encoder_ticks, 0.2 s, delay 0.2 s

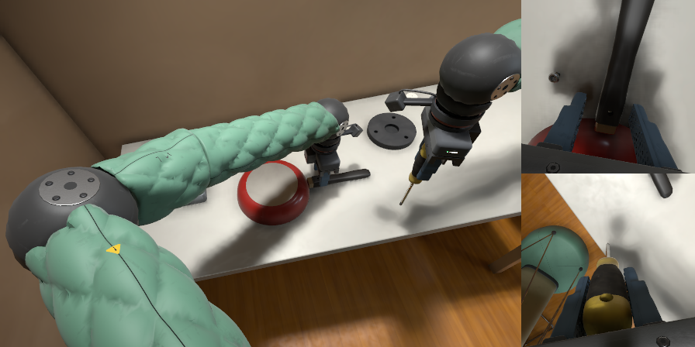R joints 95 44 -90 131 -85 90 -145, 558 -100 243, 0 0 -100, 79 -61 0, 33. L joints 96 23 -115 99 92 -66 -32, 749 -14 41, 1 0 -100, -96 29 0, 45. Torso joints 723. Base. Camera 371 284 716, 56 -19 -81, -44 -89 -10
3133,2554,1024,3542,1079,3075,396,33,3145,2305,735,3177,3089,1293,1684,45,723,0,0,2048

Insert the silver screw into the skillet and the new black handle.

3130,2554,1021,3541,1074,3073,395,0,3136,2264,755,3089,3120,1274,1630,34,727,0,0,2048
